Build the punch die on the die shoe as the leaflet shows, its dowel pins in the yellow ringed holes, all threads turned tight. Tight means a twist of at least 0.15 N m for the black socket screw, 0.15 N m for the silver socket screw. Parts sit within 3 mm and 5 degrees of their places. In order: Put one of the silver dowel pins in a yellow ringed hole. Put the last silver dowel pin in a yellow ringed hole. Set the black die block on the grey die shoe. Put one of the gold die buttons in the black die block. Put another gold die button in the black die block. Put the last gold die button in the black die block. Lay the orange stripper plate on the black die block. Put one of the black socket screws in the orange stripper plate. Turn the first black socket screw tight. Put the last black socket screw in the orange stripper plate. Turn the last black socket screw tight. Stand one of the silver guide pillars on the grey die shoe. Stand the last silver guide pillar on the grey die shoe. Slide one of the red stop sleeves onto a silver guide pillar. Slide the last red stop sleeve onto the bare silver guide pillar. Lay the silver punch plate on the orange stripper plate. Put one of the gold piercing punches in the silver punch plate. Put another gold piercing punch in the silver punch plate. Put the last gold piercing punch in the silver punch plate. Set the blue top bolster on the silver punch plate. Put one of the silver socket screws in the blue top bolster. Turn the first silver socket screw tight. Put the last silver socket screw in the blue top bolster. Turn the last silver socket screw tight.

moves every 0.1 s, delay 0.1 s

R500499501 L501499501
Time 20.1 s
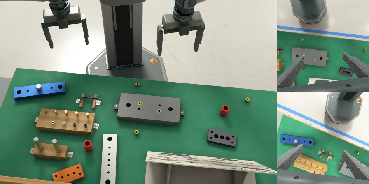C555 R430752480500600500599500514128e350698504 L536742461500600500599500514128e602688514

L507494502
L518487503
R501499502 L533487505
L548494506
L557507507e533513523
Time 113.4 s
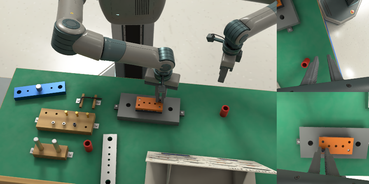C555 R522796441500600500411500545012e442700446 L586782459500600500529500596028e652718511

R500499500500525500500
R499499500500480500510
R499499500500446500507
R499499500500432500500
R499500501500429500500e497514496
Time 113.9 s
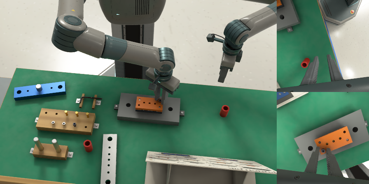C555 R522796440500600500411500546019e441702445 L586782459500600500529500596028e652718511

R499499501499429500500
R499499502499429500500
R499499502500429500500
R499499501500428500500
R499499500500428500500
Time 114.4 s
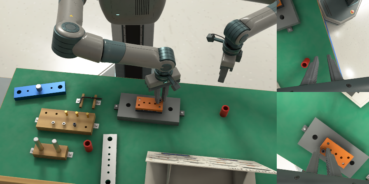C555 R522796441500600500415500447019e440707444 L586782459500600500529500596028e652718511

R499500501500428500500
R499499501500429500500
R499500502500429500500
R499499501500429500500e499510498
R499499501500429500500
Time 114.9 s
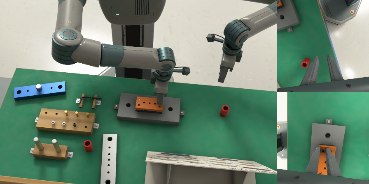C555 R522796441500600500514500401019e438713443 L586782459500600500529500596028e652718511

R499499501500429500500
R499499501500429500500
R499499501500428500500
R499499501500428500500
R499499501500428500500
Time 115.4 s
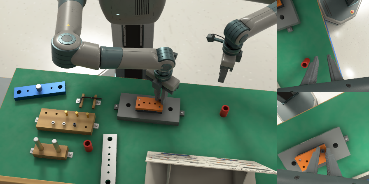C555 R522796441500600500588500453019e437717442 L586782459500600500529500596028e652718511

R499499501500429500500e501508499
R499500501500429500500
R499499501500429500500
R499499501500429500500
R499499501500429500500
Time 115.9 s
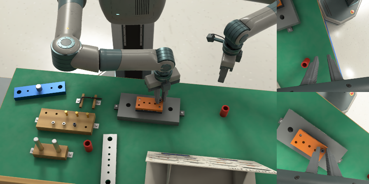C555 R522796441500600500585499553019e437720442 L586782459500600500529500596028e652717511

R499499501500432500500e502504500
R499499501499452500500
R499499501499474500500
hold
hold
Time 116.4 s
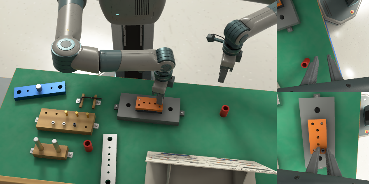C555 R522796441500600500527500596019e437721442 L586782459500600500529500596028e652718511

hold
hold
R499499501500523500481
R499499501500546500500
R499499501500565500500
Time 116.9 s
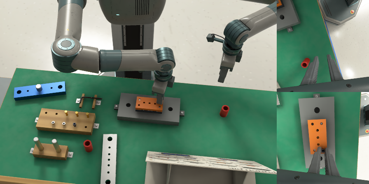C555 R522797441500600500546500589012e437720442 L586782459500600500529500596028e652718511

R499499501500570500500
R499499501500571500500
R499499501500571500500e502492501
R499499501500572500500
R499499501500572500500
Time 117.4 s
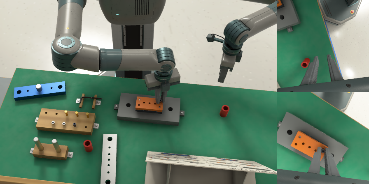C555 R522797440500600500600500506012e437718442 L586782459500600500529500596028e652718511

R500499501500572500500
R500499501500571500500
R500499501500571500500
R500499501500571500500e502492501
R500499501500571500500
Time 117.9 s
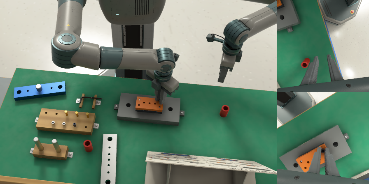C555 R521797441500600500546501411012e438715442 L585782459500600500529500596028e652718511

R500499501499572500500
R500499501499572500500
R500499501499572499500e503490502
R500499501499571499500
R500499500499571499500
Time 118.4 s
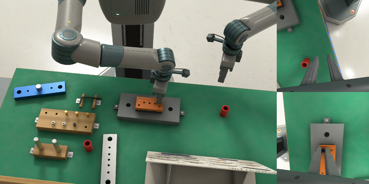C555 R521797441500600501455500411012e438710443 L586782459500600500529500596028e652717511

R500499500499571500500e505488503
R500499500499571500500
R500499500499572500500
R500499500499572500500e506486504
R500499501500572500500
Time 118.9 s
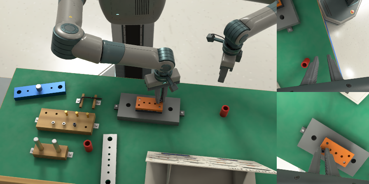C555 R522797440500600500400500494012e440705444 L586782459500600500529500596028e652718511

R500499502500571500500
R500499501500571500500e507485505
R500499501500568500500
R499499501500481500500
hold
